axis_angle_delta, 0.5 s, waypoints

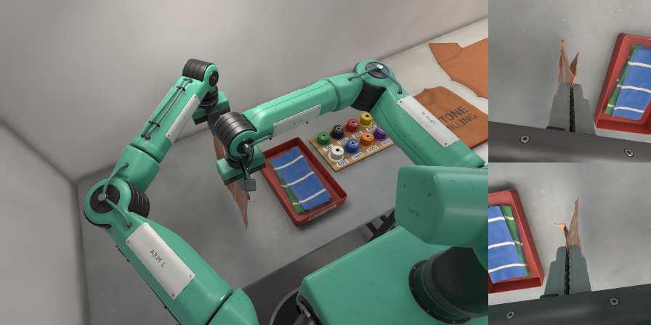R 453 131 338, 1 -1 -100, -1 100 -1, 2. L 677 130 341, 0 0 -100, 0 -100 0, 2. Base. Camera 87 242 957, 56 -18 -80, -42 -90 -9

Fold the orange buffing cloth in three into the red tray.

right position: -0.5 -0.3 0.5; rotation: 0.58 0.79 0.19 0.4; gripper: 0.1
left position: -0.5 -0.3 0.6; rotation: -0.53 0.84 -0.10 0.2; gripper: 0.1
base: 0.0 0.0 0.0
